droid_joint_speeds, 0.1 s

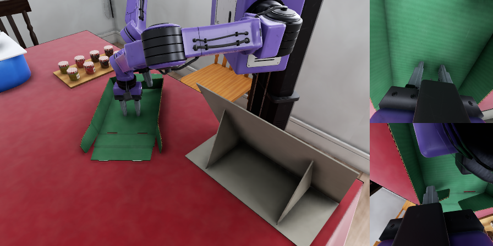R joints 112 20 49 109 -48 -70 10, 388 -77 75, -18 -6 -98, 97 -16 -16, 0. L joints 94 14 58 89 -66 -70 -7, 470 23 15, 0 0 -100, -99 16 0, 40. Torso joints 739. Base. Camera 409 842 649, -13 -74 -66, -98 18 0

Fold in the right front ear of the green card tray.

[0.03, 0.01, -0.01, 0.06, -0.02, 0.02, 0.03, 1.00, 0.46, 0.11, 0.05, 0.35, 0.24, -0.16, 0.15, 0.57, 0.001, 0.000, 0.000, 0.00]
